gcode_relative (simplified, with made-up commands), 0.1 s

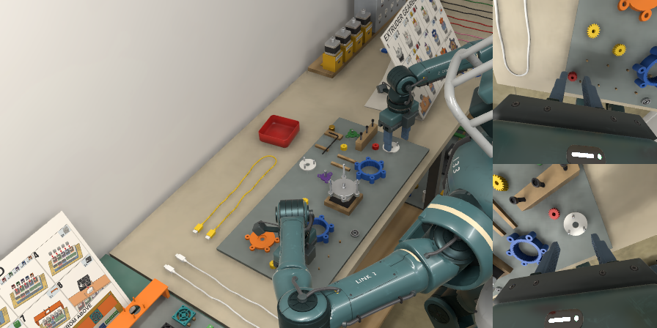R 413 -229 56, 0 0 -100, -19 -98 0, 60. L 354 303 51, 0 -1 -100, 9 -100 1, 30. Base. Camera -209 940 1193, 54 -50 -68, -74 -66 -10

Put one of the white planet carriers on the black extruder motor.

T1 G91 G1 X5.7 Y-3.1 Z-3.1
